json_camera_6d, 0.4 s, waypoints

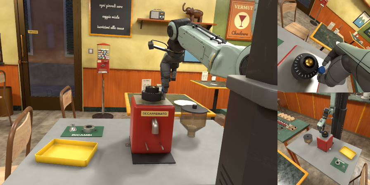R 114 -21 813, -5 98 21, 2 -21 98, 17, tips 19 31 148, 20 83 150, 8 52 83, -13 49 75. Camera 418, 5 -98 -21
{"arm": {"position": [0.114, -0.021, 0.813], "rotation": [-0.998, -0.057, 0.013, 0.024, -0.208, 0.978], "gripper": 0.017, "thumb": [0.019, 0.031, 0.148], "index": [0.020, 0.083, 0.150], "middle": [0.008, 0.052, 0.083], "ring": [-0.013, 0.049, 0.075]}}

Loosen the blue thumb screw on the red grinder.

{"arm": {"position": [0.114, -0.021, 0.813], "rotation": [-0.843, -0.152, 0.517, 0.536, -0.151, 0.830], "gripper": 0.007, "thumb": [0.019, 0.040, 0.148], "index": [0.020, 0.077, 0.150], "middle": [0.008, 0.053, 0.090], "ring": [-0.013, 0.049, 0.080]}}
